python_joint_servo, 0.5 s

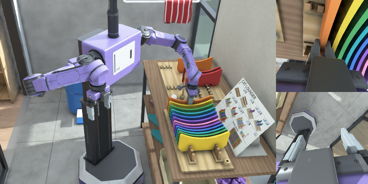R joints 79 101 129 122 -12 -148 85, 329 -429 419, 0 0 -100, 0 -100 0, 94. L joints 57 59 105 107 -80 -98 120, 467 249 116, 1 -1 -100, 68 -74 2, 15. Torso joints 831. Base. Camera 1027 -1140 1244, -46 67 -59, 81 59 4
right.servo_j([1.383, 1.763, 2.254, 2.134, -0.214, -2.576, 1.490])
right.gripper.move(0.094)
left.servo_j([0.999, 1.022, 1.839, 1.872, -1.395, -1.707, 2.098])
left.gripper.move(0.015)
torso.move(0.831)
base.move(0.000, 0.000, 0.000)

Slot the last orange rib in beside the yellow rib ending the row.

right.servo_j([1.383, 1.764, 2.254, 2.134, -0.213, -2.577, 1.490])
left.servo_j([1.010, 1.027, 1.838, 1.882, -1.382, -1.718, 2.106])
left.gripper.move(0.030)
